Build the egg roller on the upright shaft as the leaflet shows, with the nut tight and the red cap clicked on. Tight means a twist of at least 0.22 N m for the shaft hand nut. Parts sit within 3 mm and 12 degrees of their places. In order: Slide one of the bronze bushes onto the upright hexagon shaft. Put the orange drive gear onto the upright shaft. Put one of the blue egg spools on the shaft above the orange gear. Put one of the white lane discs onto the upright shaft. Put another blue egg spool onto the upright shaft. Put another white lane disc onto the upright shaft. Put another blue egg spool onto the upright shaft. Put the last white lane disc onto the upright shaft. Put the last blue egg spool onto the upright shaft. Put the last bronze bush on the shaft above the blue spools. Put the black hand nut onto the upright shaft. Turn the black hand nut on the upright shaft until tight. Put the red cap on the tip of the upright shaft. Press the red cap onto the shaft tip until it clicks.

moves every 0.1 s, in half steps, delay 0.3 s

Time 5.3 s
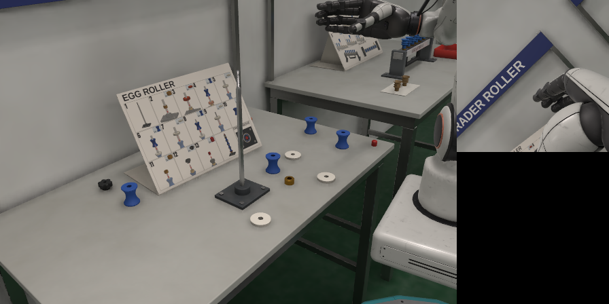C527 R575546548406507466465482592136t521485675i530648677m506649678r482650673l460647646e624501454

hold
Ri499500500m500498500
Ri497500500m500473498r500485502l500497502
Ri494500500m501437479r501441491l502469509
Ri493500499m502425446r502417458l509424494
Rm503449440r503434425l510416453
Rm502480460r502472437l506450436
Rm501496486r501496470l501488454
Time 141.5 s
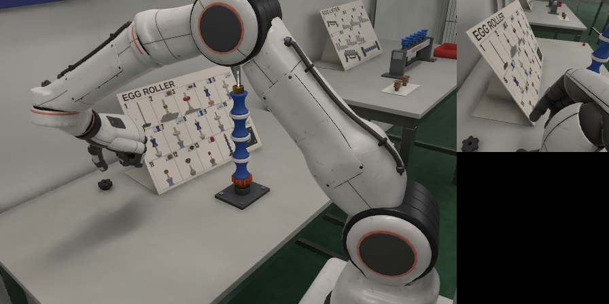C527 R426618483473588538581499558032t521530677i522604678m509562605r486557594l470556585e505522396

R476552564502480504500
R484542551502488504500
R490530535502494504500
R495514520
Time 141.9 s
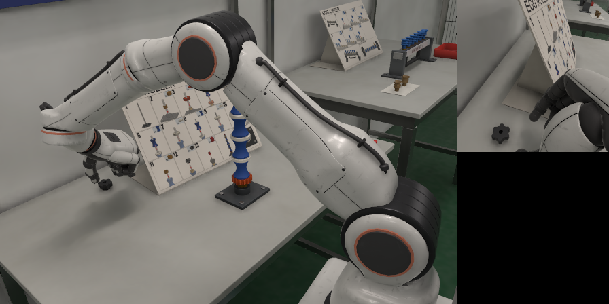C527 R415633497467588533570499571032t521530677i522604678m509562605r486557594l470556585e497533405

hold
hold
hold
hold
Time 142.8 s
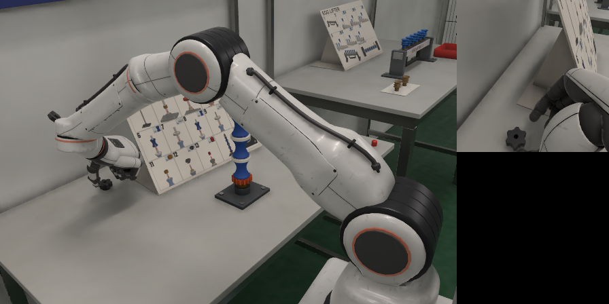C527 R411640505463587532566500575032t521530677i522604678m509562605r486557594l470556585e495539410

R491516509500478502500t500505500i500494500
R489514507t500505500i500494500
R494508504t500505500i500494500
Rt500504500i500494500
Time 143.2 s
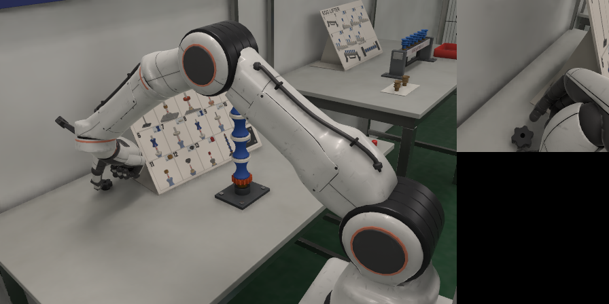C527 R409644508457588521545500589030t522531677i522603678m509562605r486557594l470556585e499537412

R500496500t500504500i500494500
Rt500504500i500493500
Rt500504500i500493500
Rt500501500i500498499
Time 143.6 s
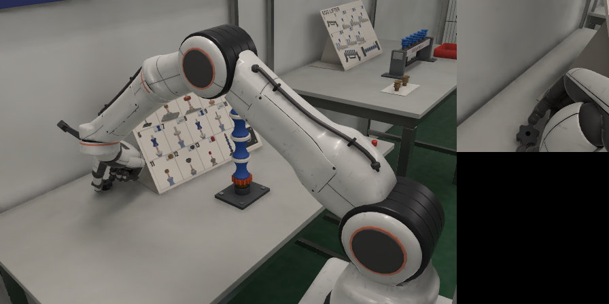C527 R407646509456587520542501591020t522537677i522595679m509562605r486557594l470556585e498538414

Rt500506499i501493498m500500499r500500499l500500499
Rt500513497i501487496m500499495r500500496l500500496
Rt501518495i502483495l501500496
Rm500500495r500500496l501501496
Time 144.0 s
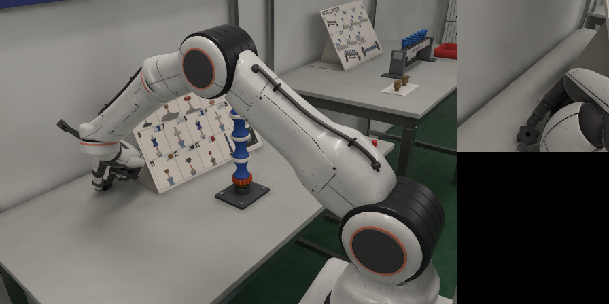C527 R407646509456587520542501591015t522539677i522590679m509562605r486557594l470556585e498538414

R502496500t502518495i503483495m500500495r500500496l501501496
R500488498r500500496
R496476498500498500500t501517496m500500496r500501496l500501497
R488456495500492500500m500500496r500501496l500501497
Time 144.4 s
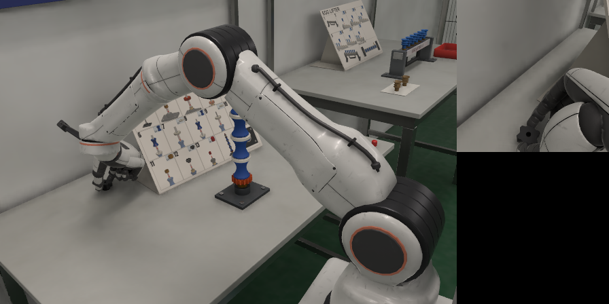C527 R407646509456587520542501591013t521541677i522588678m509562600r486557590l470556580e498538414

R482438493500488500500
R481416489500482500500m500500496r499501496l500501497
R481402487500476500500
R489396487500474500500m500501497r500502498l500501498
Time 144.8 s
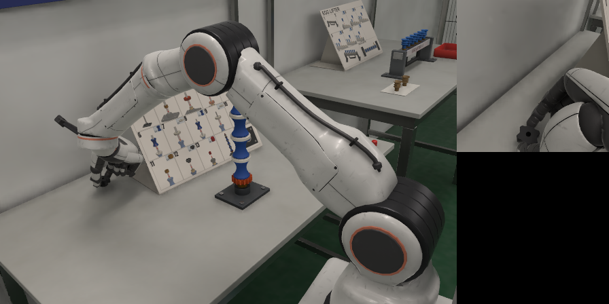C527 R406641509455587519540500592013t521541677i522588678m509562595r486557584l470558576e499536413

R497398486500474500500
R507402486500476500500t502517495m500502498r500502499
R517406489500478500500
R527418492498478500500
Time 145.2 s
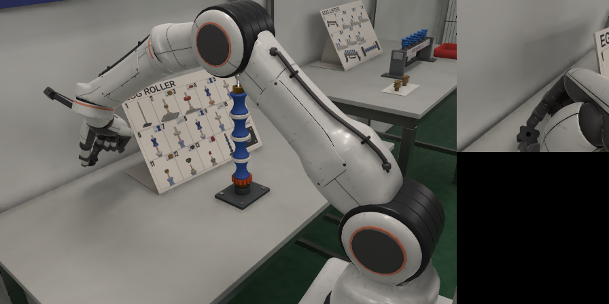C527 R402621506453587512525500597013t521541677i522588678m509562591r486559581l469559573e506528409

R533424490498478502500
R539434493500482502500
R543438493500482500500
R544446495498484500500
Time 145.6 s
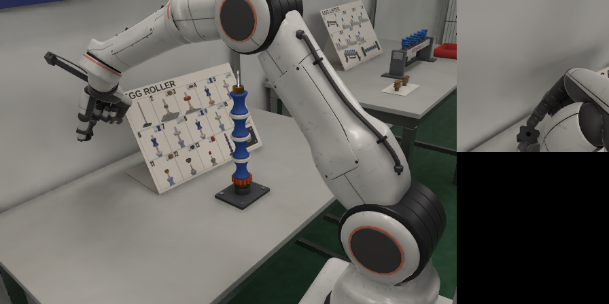C527 R404601503452588504507500600014t521541676i522589678m509564589r486560580l469559572e515519405

R544450495498484500500
R546454495498484500500
R548456495498484500500
R550460495498484500500
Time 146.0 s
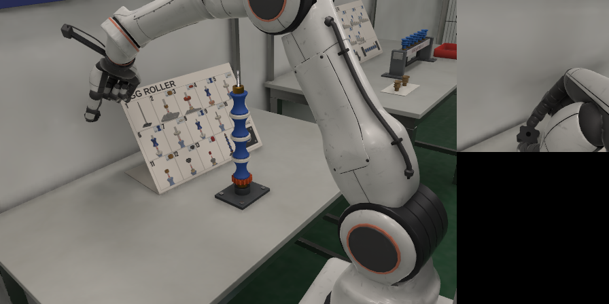C527 R413588501451587498494499600014t521541676i522589678m509564589r486560580l469559572e525512401

R550460495500484500500
R552462496500484500500
R554462496498484500500
R558462498498484498500
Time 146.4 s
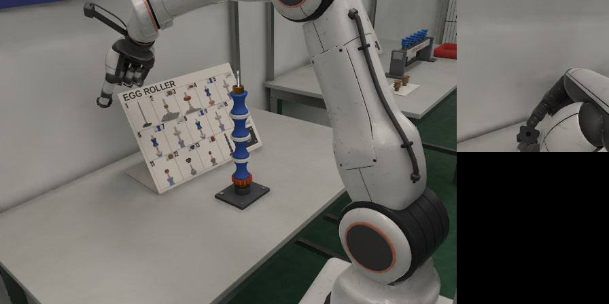C527 R423578500452587491482500598014t521541676i522589678m509564589r486560580l469559572e533508398

R560462498500482498500
R566462499500480500500
R570464499498480500500
R576466501498480500500
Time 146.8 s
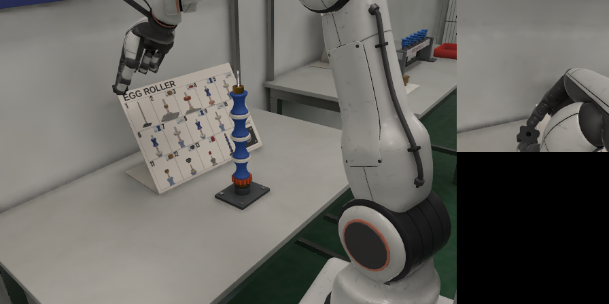C527 R434570499453587486471500596014t521541676i522589678m509564589r486560580l469559572e540506395

R580464501498478500500
R586468502498478498500
R590470506498476498500
R594474508498474498500
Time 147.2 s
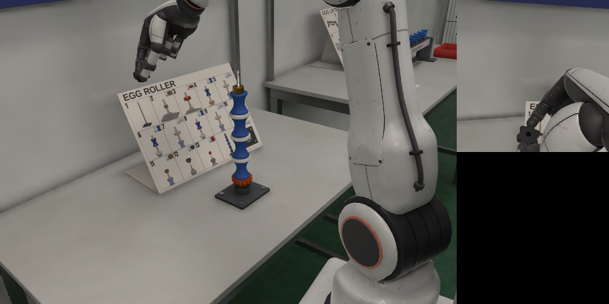C527 R449562499456587480457499590014t521541676i522589678m509564589r486560580l469559572e546504393

R597482511498474498500
R603488515496474498500
R605492517496474498500
R607500521496472498500
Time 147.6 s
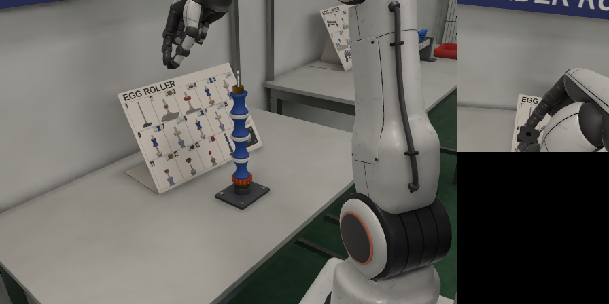C527 R468556499460588473442499581014t521541676i522589678m509564589r486560580l469559572e550504395

R601506521496472500500
R595512523496474498500
R585514520496478498500
R565510512496488498500t503517496i502483495r499501499
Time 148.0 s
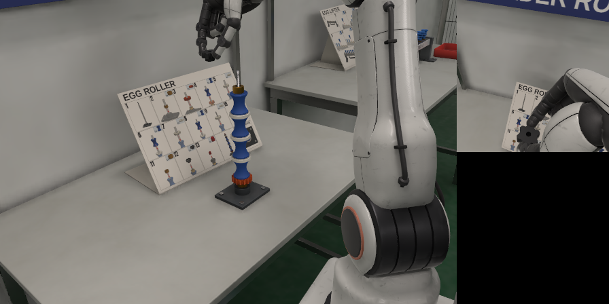C527 R491553503466588466427499568014t521541676i522589678m509564589r486560580l469559572e554507404

R550506507
R524502502498498498500
hold
R500500498
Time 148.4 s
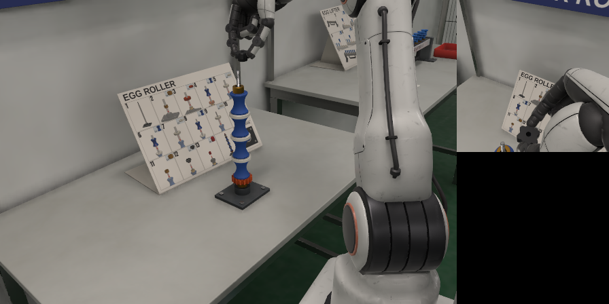C527 R510556507471587461418499557014t522541676i522589678m509564589r486560580l469559572e558512415

hold
hold
hold
R498500496
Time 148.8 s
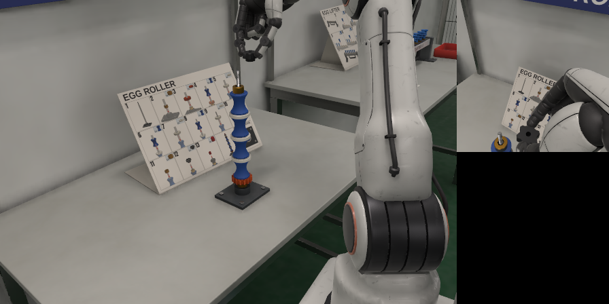C527 R513556508472587460417500556014t522541676i522589678m509564589r485561579l469559572e559513416

R498500494
hold
hold
hold
R482498473
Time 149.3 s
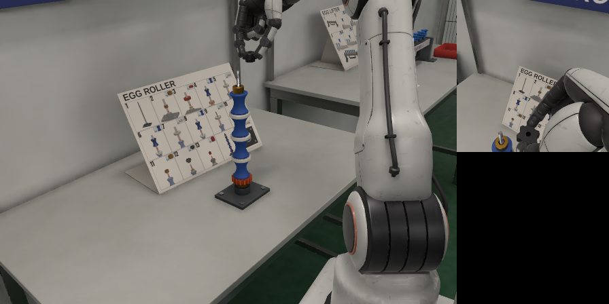C527 R513556508473587460417500556014t522541676i522589678m509564589r485561579l469559572e559513416

R463498449
R460498445
R471502458
R484508475t501517496
R493510487
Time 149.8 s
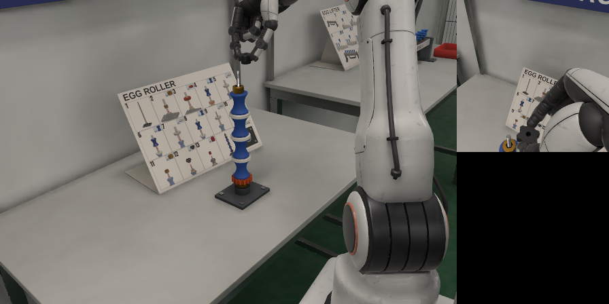C527 R509556502472587459417500556014t523541676i522589678m509564589r485561579l469559572e558510410

R498508496
R500508498
R500510498
R500510498
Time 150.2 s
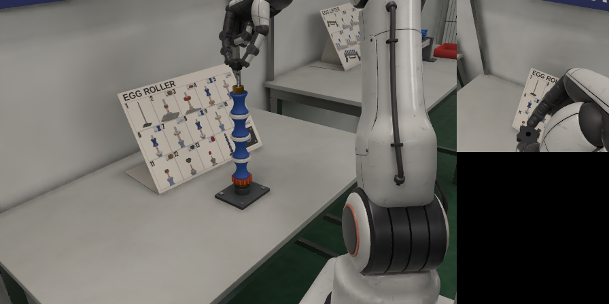C527 R504558496473587460417500556014t522541677i522589678m509564589r485561579l469559572e556507404

R498508498
R498504498
hold
hold
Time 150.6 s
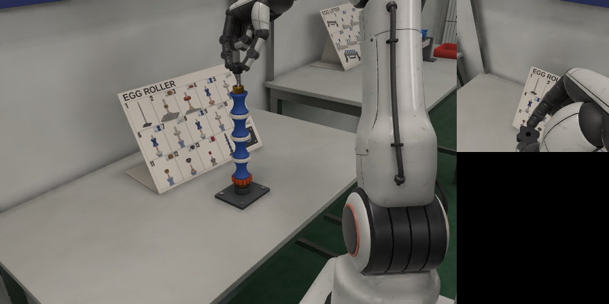C527 R504560496473587460417500556014t522541677i522588678m509564589r485561579l469559572e556507404

R498512498t500517495
R498522498
R500526498
R500524498
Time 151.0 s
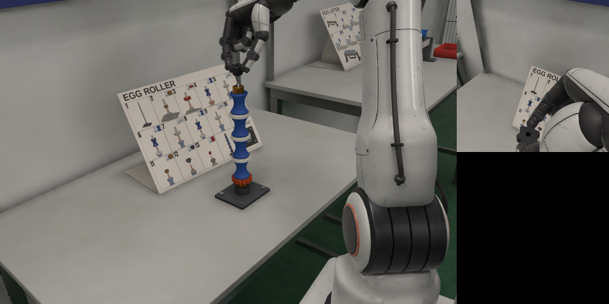C527 R504561496473587460417500556014t522541677i522588678m509564588r485561579l469559572e556507404

R498518498
R498510498
R498508498
hold
